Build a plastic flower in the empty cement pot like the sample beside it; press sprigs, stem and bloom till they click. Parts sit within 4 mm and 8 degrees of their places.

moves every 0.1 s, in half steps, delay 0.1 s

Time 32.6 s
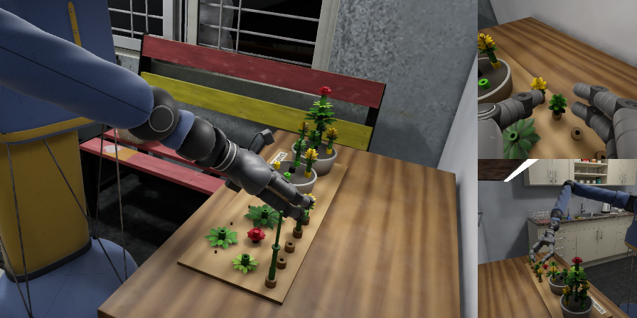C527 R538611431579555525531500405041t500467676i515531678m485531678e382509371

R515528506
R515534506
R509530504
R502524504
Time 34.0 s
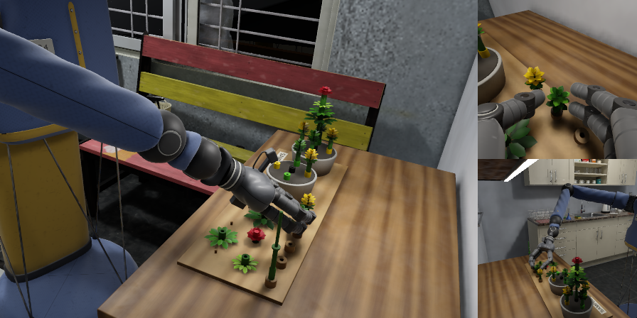C527 R541621431579555525530500405033t500471676i515527678m485527678e387516371

Rt500504500i500496500m500496500
Rt500499500i500501500m500501500
Rt500502499i500498499m500499499
Rt500505498i500496499m500496499
Rt500508498i500494499m500494499
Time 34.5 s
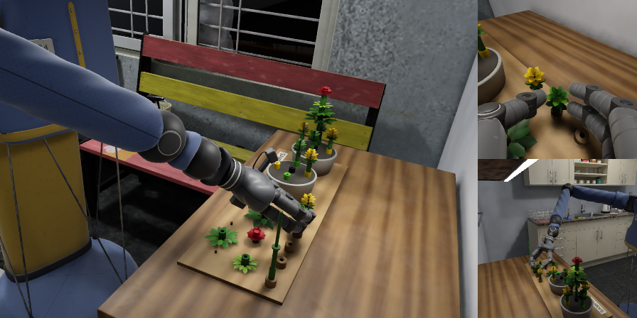C527 R541621431579555525530500405029t500473676i515525678m485525678e387516371

Ri500495499m500495499
Ri500495498m500495498
Rt500507498i500494498m500494498
hold
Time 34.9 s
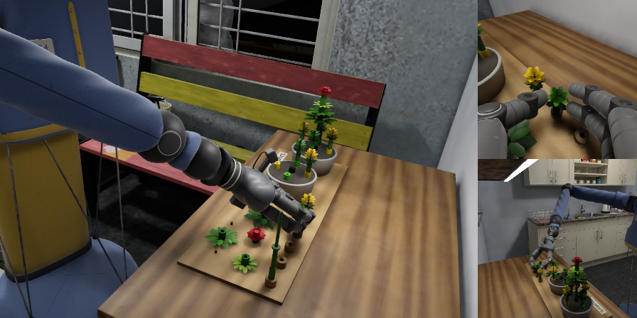C527 R541621431579555525530500405026t500475676i515524678m485524678e387516371

R500494503m500495499
R499478504
R495462506e492474504
R482456529
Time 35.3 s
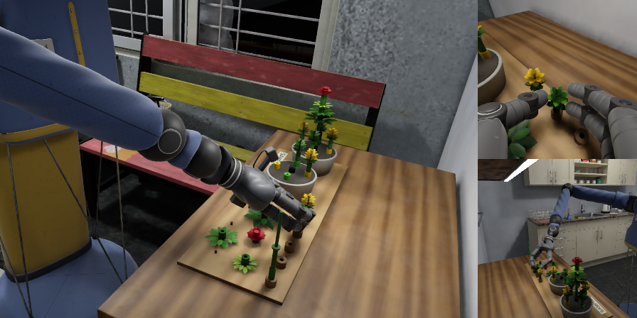C527 R541620431579555525530500405024t500476676i515523677m485523677e387515371

R469458554500502500500
R463460572500506500500
R468460585499506502500
R484462594499506502500e533462529
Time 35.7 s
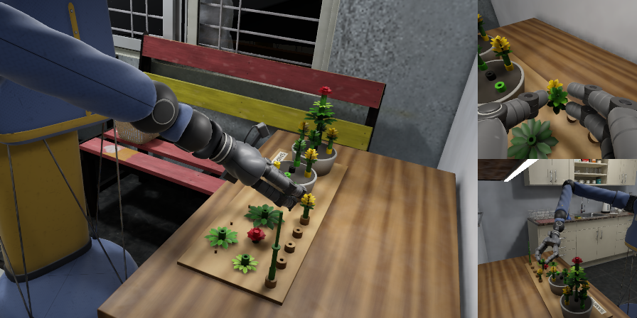C527 R535611441580555524528500404024t500476676i515523677m485522677e385507372

R502464593500506500500e548464537
R512468583500504500500
R515474568500504500500
R512482545
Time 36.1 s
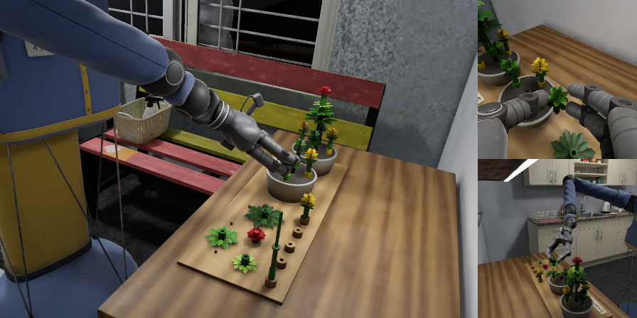C527 R535603461581555520524500403024t500476676i515523677m485522677e394499380

R506488529
R504492515
hold
hold
